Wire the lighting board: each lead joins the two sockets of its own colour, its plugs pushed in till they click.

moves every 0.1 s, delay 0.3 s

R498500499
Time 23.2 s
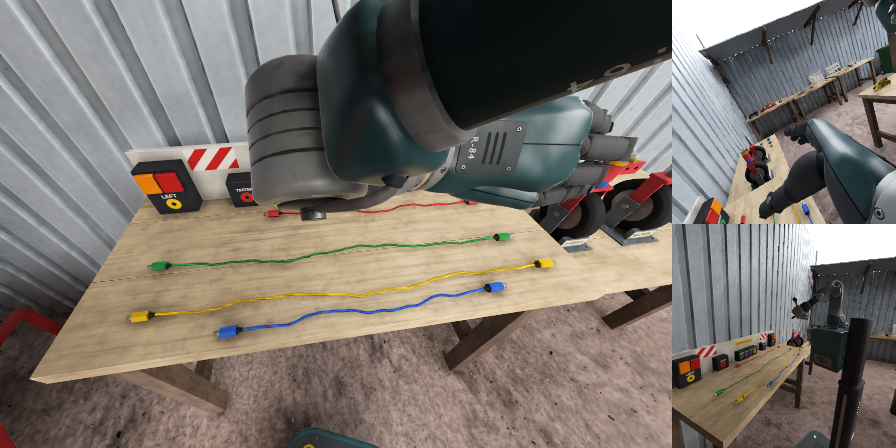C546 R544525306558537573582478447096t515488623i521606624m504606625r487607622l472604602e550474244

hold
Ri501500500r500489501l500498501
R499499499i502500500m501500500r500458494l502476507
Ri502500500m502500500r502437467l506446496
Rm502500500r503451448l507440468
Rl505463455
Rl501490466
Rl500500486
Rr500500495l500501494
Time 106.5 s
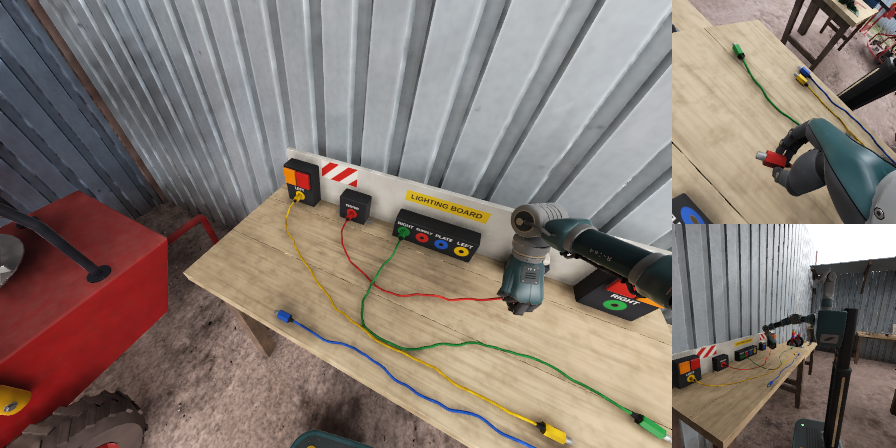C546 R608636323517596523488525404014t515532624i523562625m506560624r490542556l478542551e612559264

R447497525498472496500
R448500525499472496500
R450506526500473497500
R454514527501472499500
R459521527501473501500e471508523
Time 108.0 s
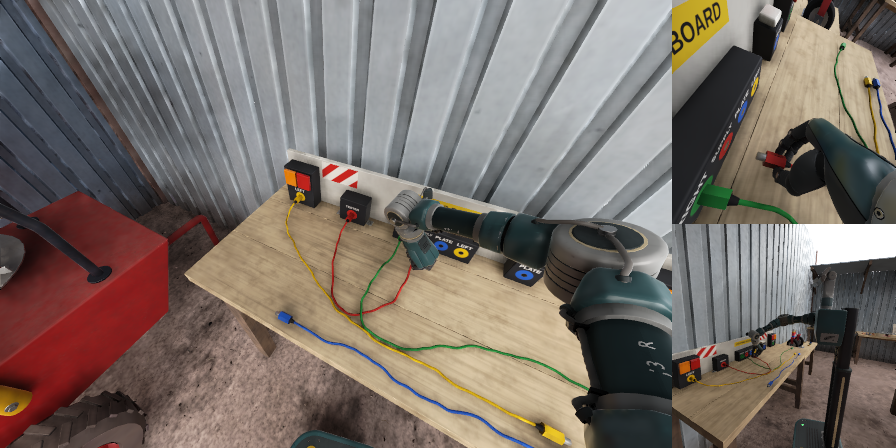C546 R560645357494594533575526440013t515532624i524562625m506560624r490543556l478542551e583564293

hold
hold
R505500508
R510501517
R510501519499500500500
R508501515
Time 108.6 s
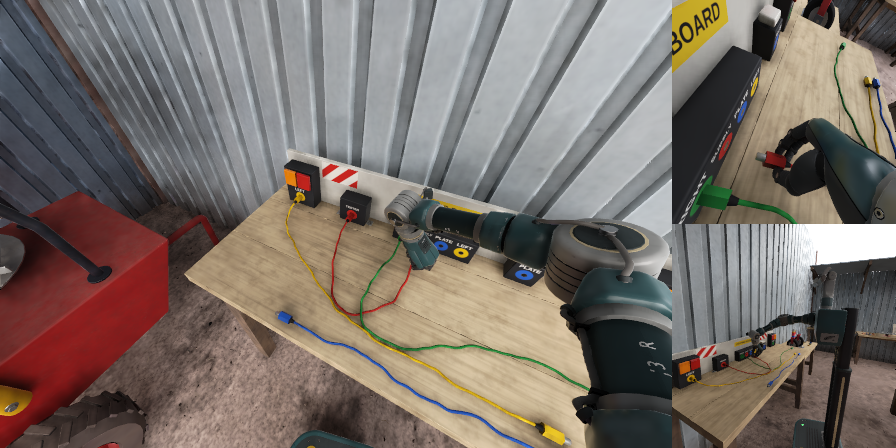C546 R560645357494594533575526440013t515532624i524561625m506560624r490543556l478542551e583564293

R506500512
R505499509
R502499506
R501499505500500500500
R502498505498500501500
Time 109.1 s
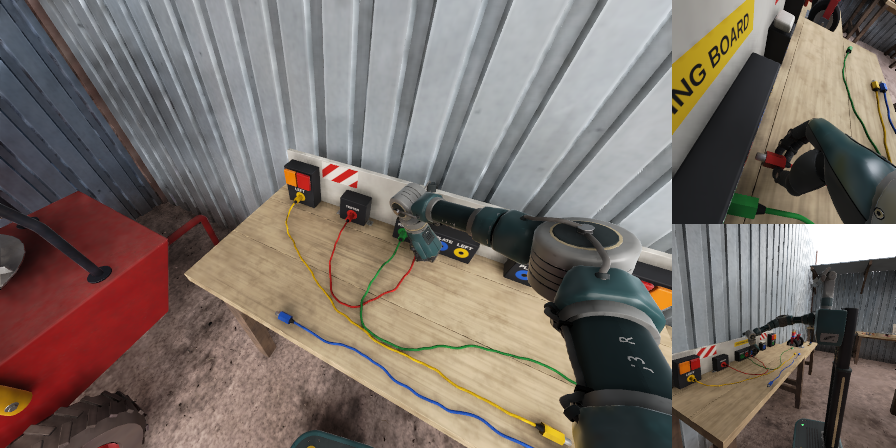C546 R566646366494595532575525439013t515532624i524561625m506560624r490543556l478542551e578566295

R502496506496500502500
R501496506494500503500
R501496506494500503500t504519494i498490497m500493497
R500497504t504521492i498488496m500492496
Rt504523491i498487495m500490496
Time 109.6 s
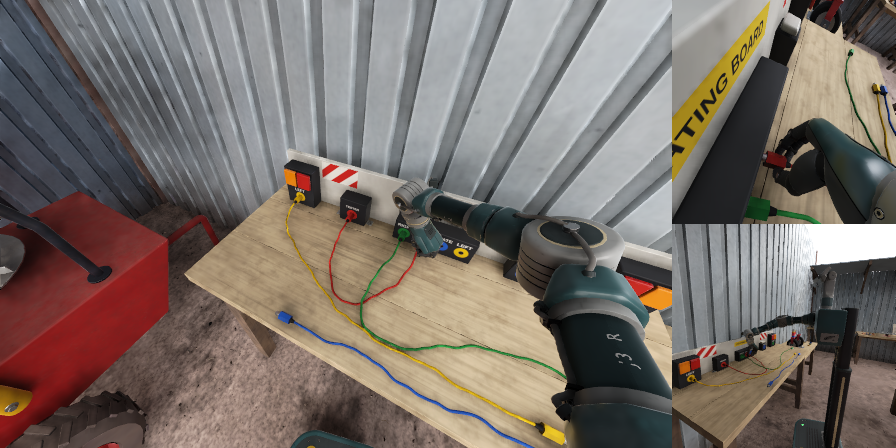C546 R567645369492596528575525438013t514532624i524562625m506560624r490543556l478542551e574567297

Ri498486495
hold
R500498502500500500500
R499497505
R498495508
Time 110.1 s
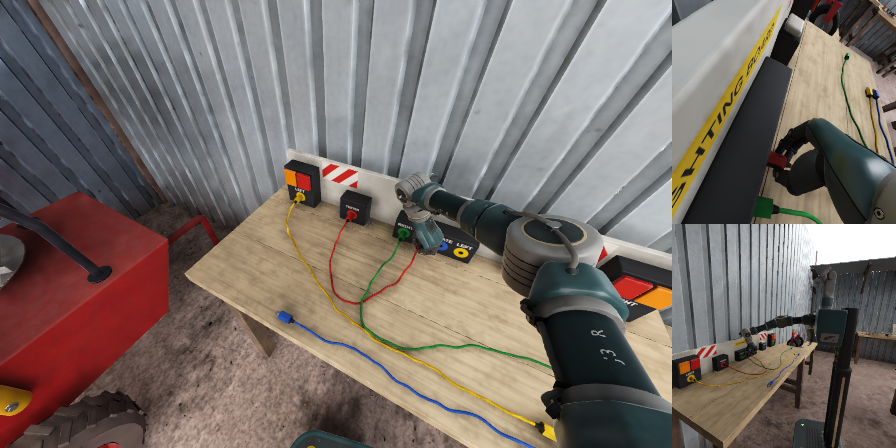C546 R567645369489597524574523437013t515533624i524562625m506560624r490543556l478542551e572567298

R497495509
R499495511
R500495513i498486496m500490496
R502495515
R502495518e486504505
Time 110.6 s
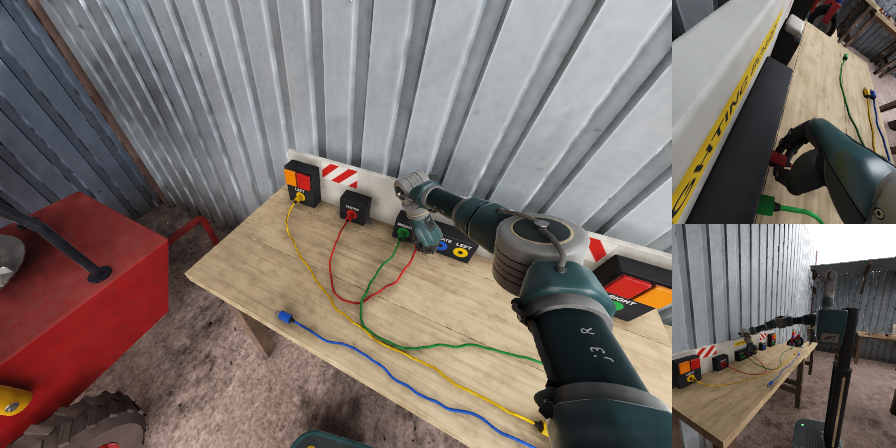C546 R566644371489597521573523436012t515535623i524564625m505562625r490543556l478542551e568568301

R502495520
R500495516
R502494514
R503496512t504513494m502482493
R504497511
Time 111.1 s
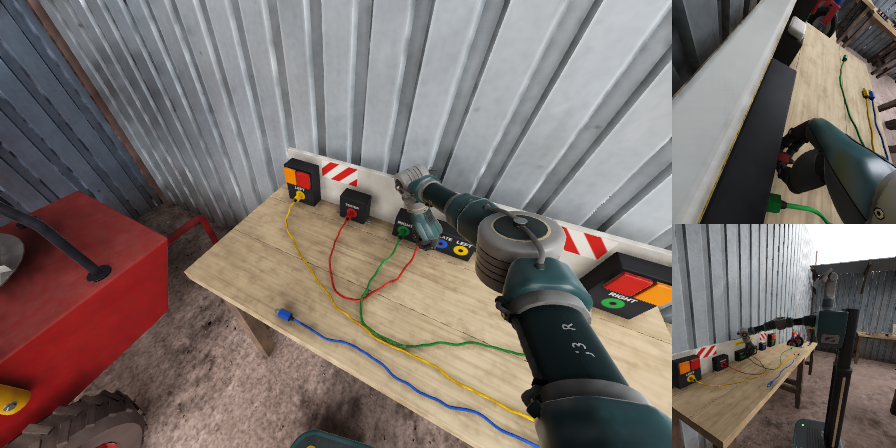C545 R567642374489597520573522435012t513542621i525569627m504569626r490543556l478542551e563569303

R503498512i497480494
R501499513
R499499514504498499500
R499498514
R500499508
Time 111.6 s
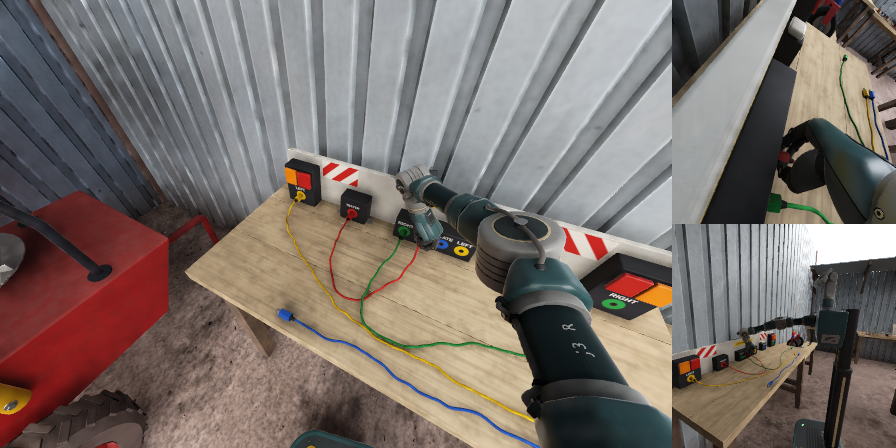C545 R567642374489597521573522435012t513542621i524569627m504569626r490543556l478542551e563569303

R502500501
R502500497
R501500496
R499500497
R499500498t503518493i498484494m500486495
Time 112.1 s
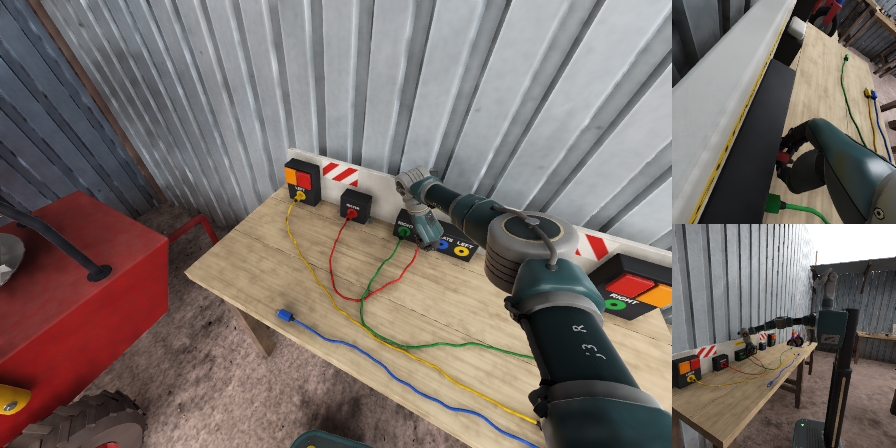C546 R567642372489597523573523436012t514540621i524567627m505566625r490543556l478542551e569567300

hold
hold
Rt502514495i498489497m500491497
R498499499t501505498i499497499m500497499
R498498498t500500499i500501500m500501500
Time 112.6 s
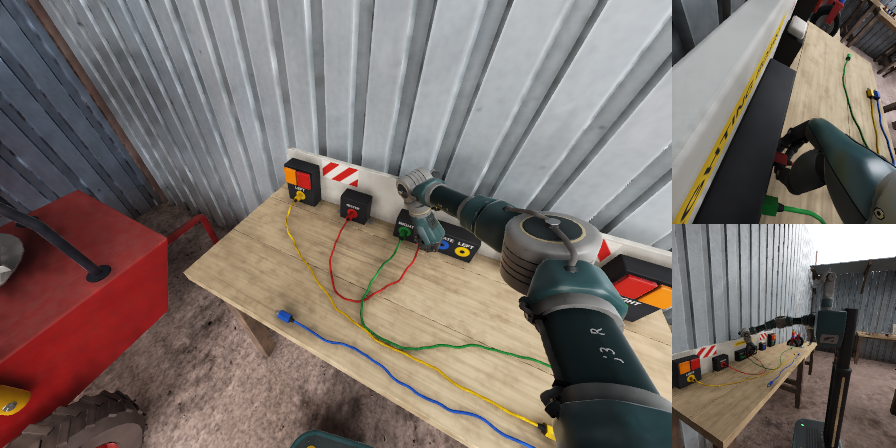C546 R567642371489597524574524437012t515537622i525565626m505564625r490543556l478542551e571566299

R498497498t500499500i500501500m500502500
R498496497t500499500i500502500m500502500
R498493496t500498500i500502500m500502500
R497485492t500494501i499505500m500505500r500499501l500499501
R496477484t500489502m501506500r500497503
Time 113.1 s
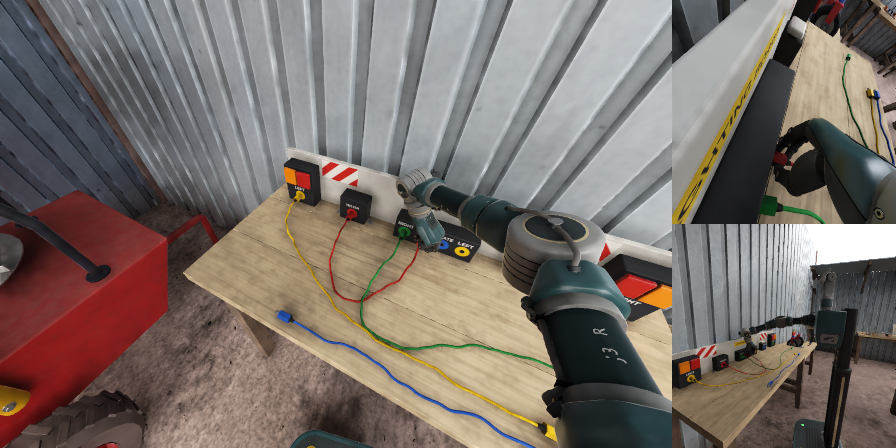C546 R567642370489597524574524437017t515535622i526568626m505566626r490543556l478542551e572566298

R497471469500502499500t500490502m501504500r500498506l500499504
R498469454500506499500t500494501i499499499m501500500r500499504l500499504
R500472442501513498500t500492500i499503499m500504499r500500503l501499506
R502476435501521496500t500493500i499504499r500501504
R507482433501527496500i500504500m500504500l501499504
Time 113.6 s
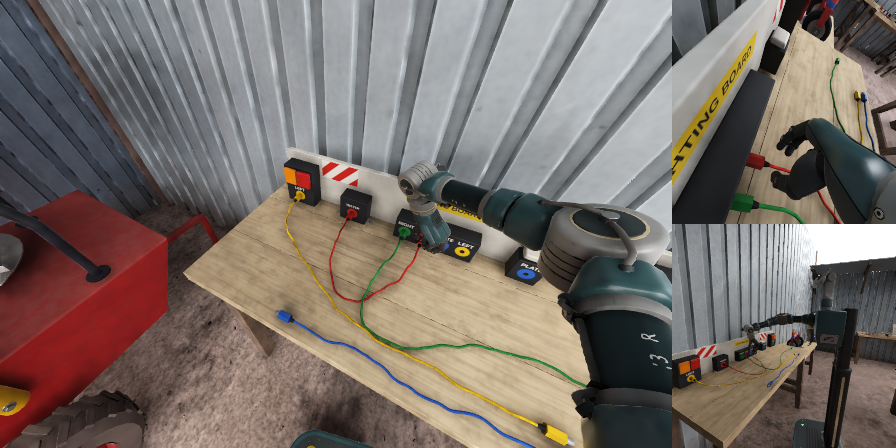C546 R566632361491596525573524436032t515525624i525573626m506572626r490540560l478540553e580560295

R513488434502530497500r500500502l500500502
R521495435501530500500r500500502l500500501
R526499436500530502500
R530502437500530503500r500500501
R531504438500529504500e534503440
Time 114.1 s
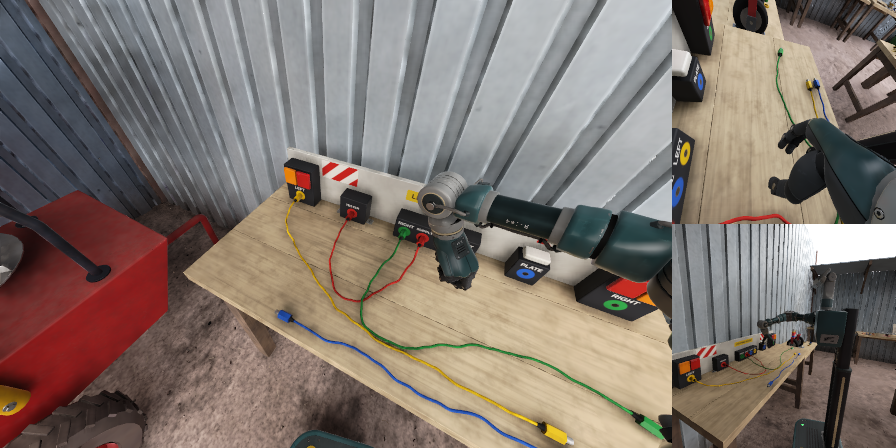C546 R572622326508595529538524411043t515518624i524576625m506576625r490540565l479539559e605554274

R530507439500529504500e530503434
R528510439500529503500e523505432
R525514439499529502500e517506432
R523517441497530502500
R519520444496530502500
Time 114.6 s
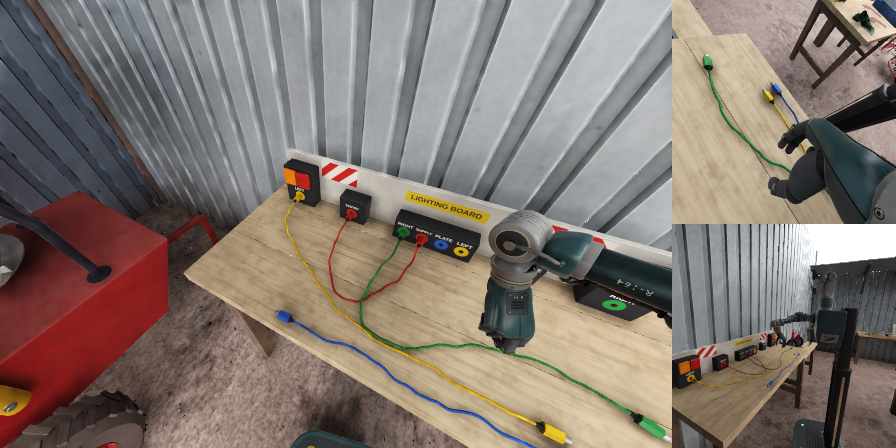C546 R586625297515596525492527404044t515517624i524576625m506576625r490541566l479539559e619555249

R516520449495528502500
R511517460496521502500
R508513471497514501500
R503507485498507500500
hold
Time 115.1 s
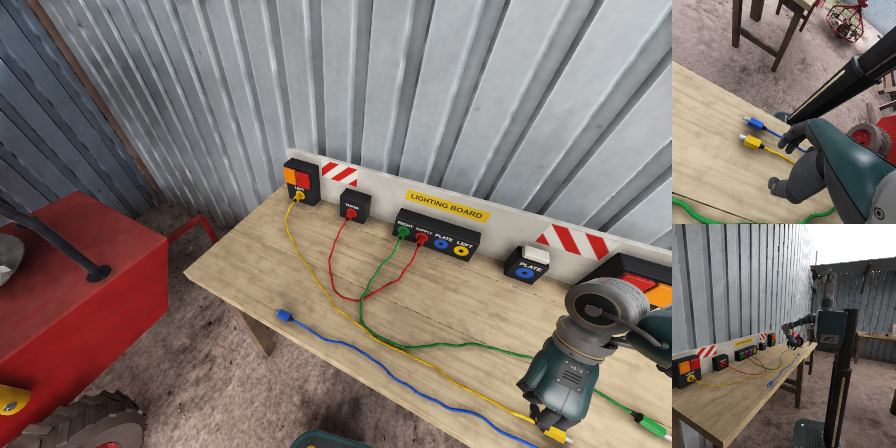C546 R597635267521597510442520421044t515517624i524576625m506576625r490541566l479539559e623558213

hold
hold
hold
hold
R503508496500499500500t500505500i500495500m500495500
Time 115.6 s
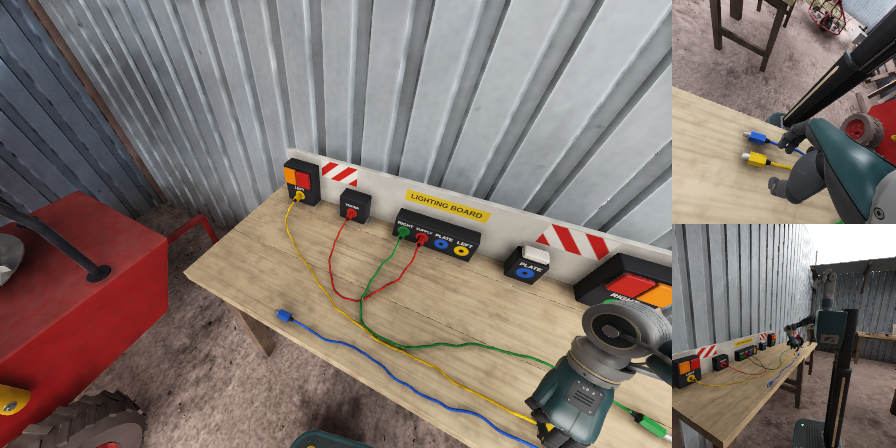C546 R599637263521598506437519424044t515517624i524576625m506576625r490541566l479539559e623558210

R506517494500498500500
R508525492500497500500i500495500m500495500
R506526493501497500500t500501500i500499500m500499500
R504524495t500507499i499496499m500497499r500500499l500500499
R502519497t500501500i500498500m500498500r500499500l500499500
R500511499t500505500i500496500m500495500
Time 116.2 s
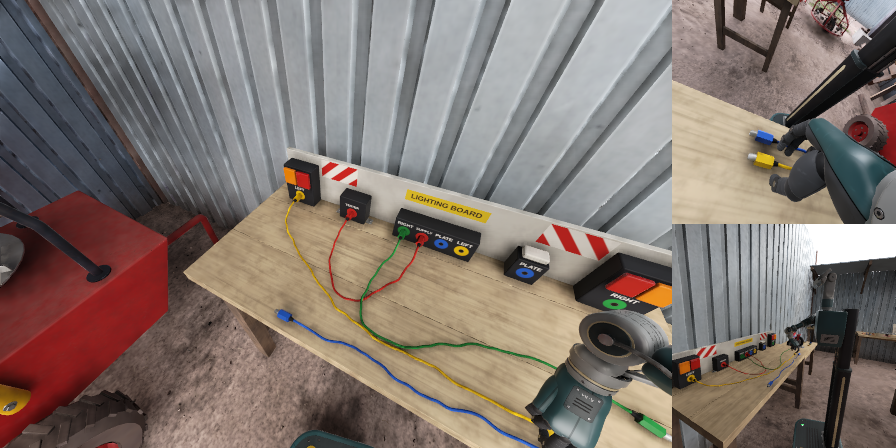C546 R602645261521598507440519422034t515522624i524571625m506571625r490541566l479539559e623559211

Ri500497500r500500501l500500501
R500504501i500497500m500498501
Rt500503500i500497500m500498501
R501505502t500504500m500498501
Rt500501501i500497501m500498502
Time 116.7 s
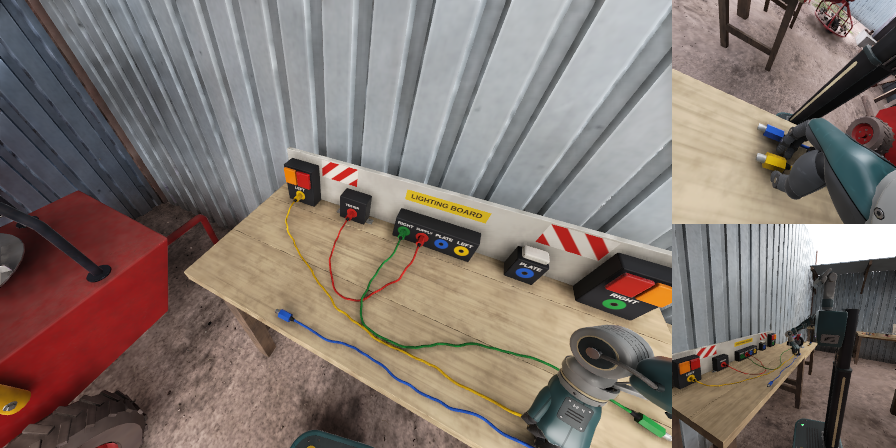C545 R603651260521598507440518422023t515527624i523566625m506565624r490540566l478539560e624559212

Rt500499500m500503502
R501505502i500497501
Ri500495500
Ri500495500
Rt500507498i500498499m500499500r500500499l501500499
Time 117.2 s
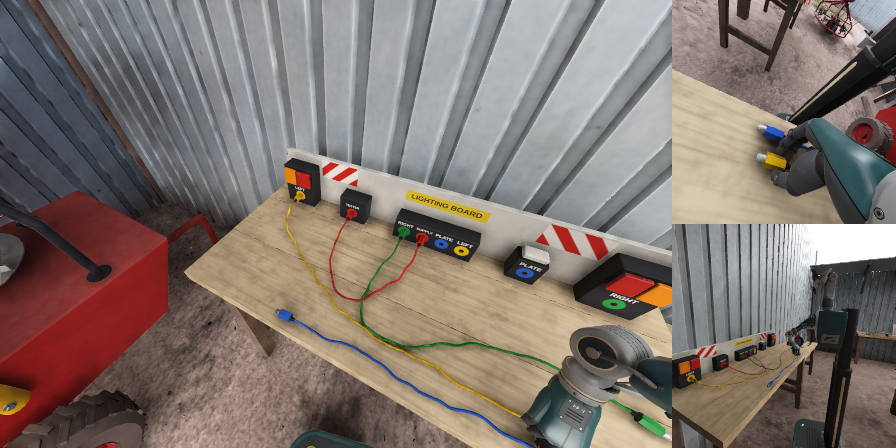C545 R603651259520598507440518422019t515528625i524562625m506562624r490540566l478539560e624559212

Rt501517496i499495498m500495499r500500497l501500497
Rt503526492i498490496m500491497
Rt503525492i498488496m500492497r500500497l501500497
Rm499492497r500500497l501500497
Rr500500497
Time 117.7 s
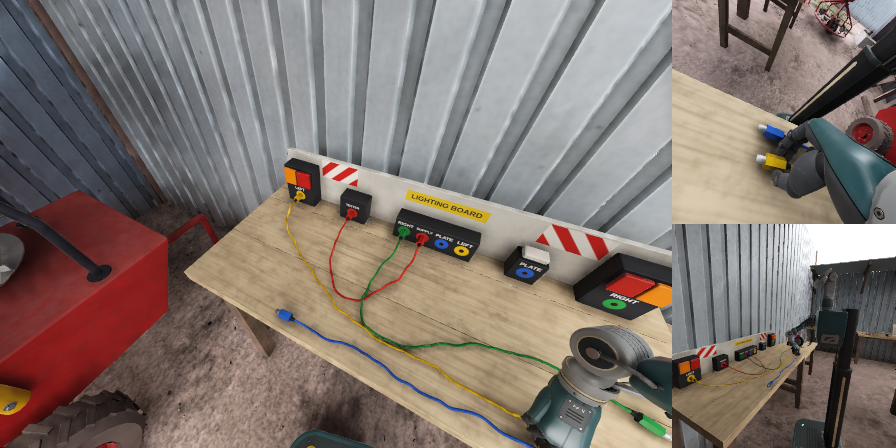C545 R603651259520598507440518422015t514530624i524560625m506560624r490540564l479539558e624559212

Rr500500497l500500498
Rt504524491r500500497l500500498
R501503502
R500495504r500501498l500501498
R500485508501498499500
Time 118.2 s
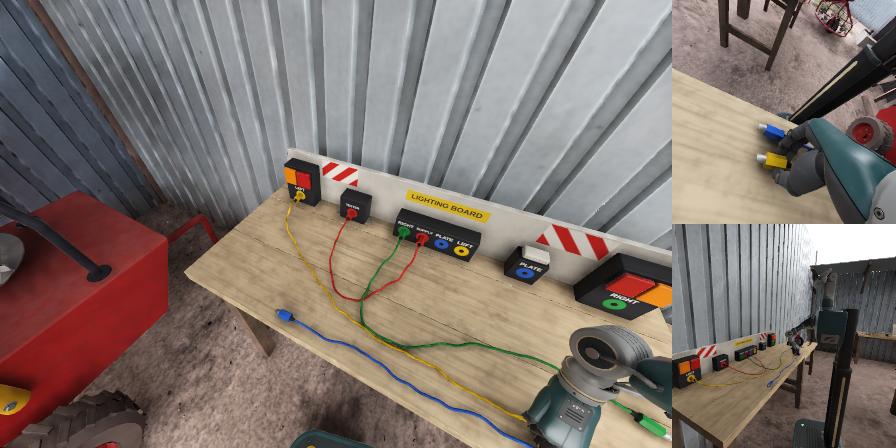C545 R603651260521598507440519422013t514531624i524560625m505559624r490540560l479539554e624559212

R497472515501493499500t504519493m500493497r499501498
R494465521501486498500t503515495i497489496m500495498r499501499l500501499
R491465532502478497500
R490471542503473496500t503518494i498488496m500494497r500502499l500501499e502495539
R488480550502470496500t503521493i498487495m500493497
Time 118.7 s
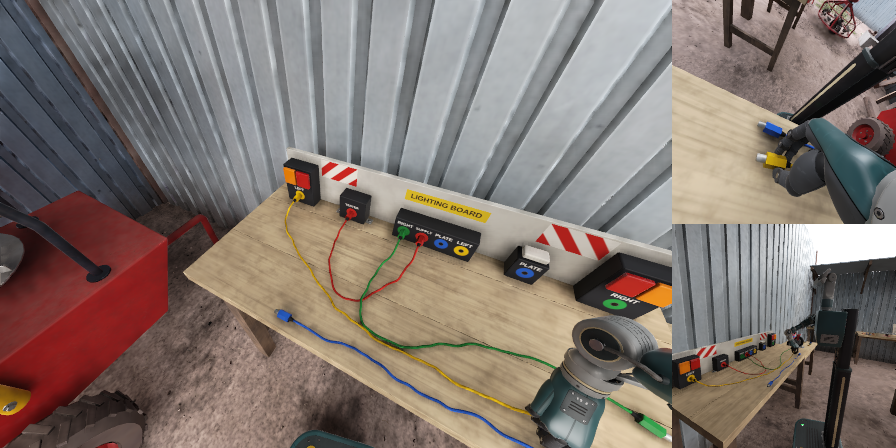C546 R602643264521597510446520419013t515531624i524560625m505560624r490541557l479540552e623559214

R487487554500469496500t504523492i498486495m500492496
R485493554499470496500t503520493i498488495m500493497
R485495555499470496500t503516495i498490496m500495498
R484498554498471496500t503517495
R484500555498471495500i498489497
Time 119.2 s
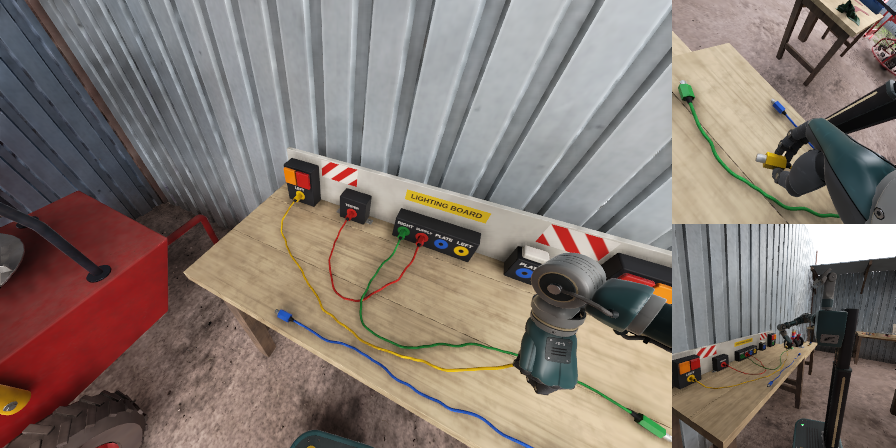C546 R597632288519596522493523403013t515531624i524560625m506559624r490543556l478541551e622557240

R485504554499470496500t503520493i498488496m500493497e477498548
R486509554500470497500t504522492i497487495m500492496e477498541
R488516551501470499500t504524491i497486495
R490523547501471501500t504525491i497485495m500490496
R494523540501477502500
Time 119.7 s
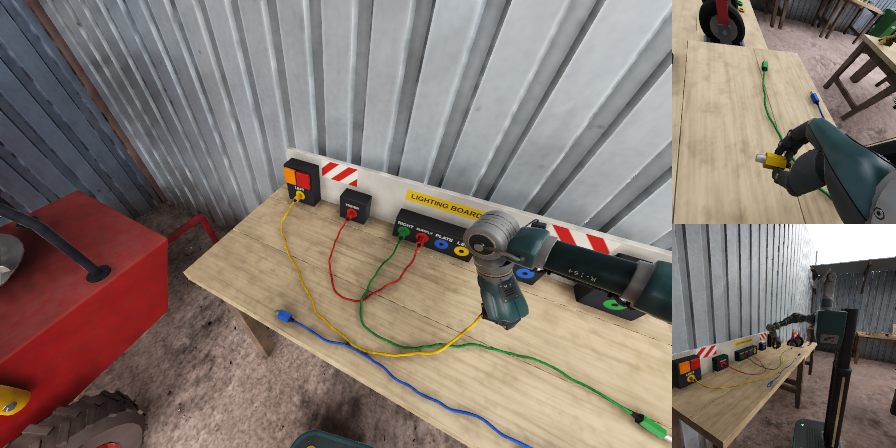C546 R589632317512596526545518413013t515531624i524560625m506559624r490543556l478541551e611557266

R497519534501484502500
R500512525501492501500
R502507517
R502502508t503522492i498487495m499492496
R500501501501500500500t502518494i498489496m499494497
